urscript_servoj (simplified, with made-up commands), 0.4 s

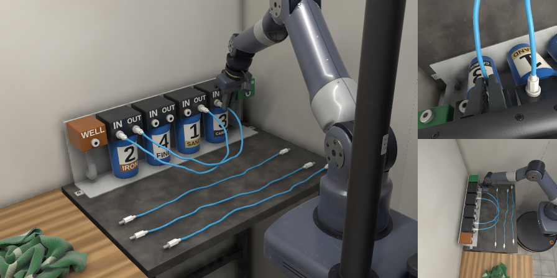R joints 18 54 61 9 45 -22, 680 -174 971, 36 0 -93, 1 100 0, 7. Torso joints 554. Base. Camera -456 759 1557, 72 -54 -43, -62 -79 -4
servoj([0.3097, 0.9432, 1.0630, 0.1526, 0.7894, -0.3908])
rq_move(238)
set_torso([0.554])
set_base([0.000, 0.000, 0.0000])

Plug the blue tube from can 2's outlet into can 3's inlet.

servoj([0.3041, 0.9570, 1.0389, 0.1668, 0.7583, -0.3948])
rq_move(255)
set_base([0.000, 0.000, 0.0001])
